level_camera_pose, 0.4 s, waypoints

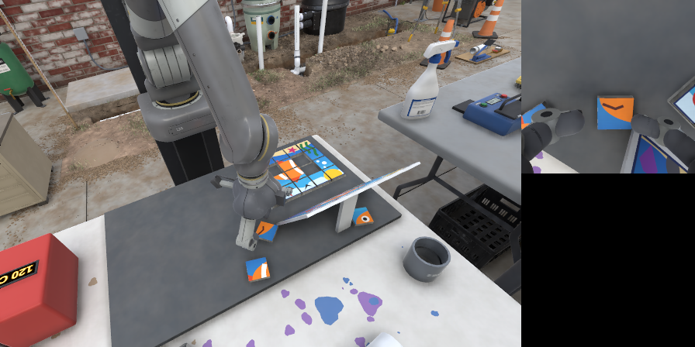R -45 539 380, -1 100 4, 40 -4 92, 49, tips 0 -37 159, 30 122 159, 0 35 161, -30 124 158. Base. Camera 590, -6 69 73, 100 8 0
R489635345499600504540496592049t500500500i500500500m500500500r500500500 B500500500

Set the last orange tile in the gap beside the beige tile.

R492636346502600506536493593050t500500501i500503497r500501499
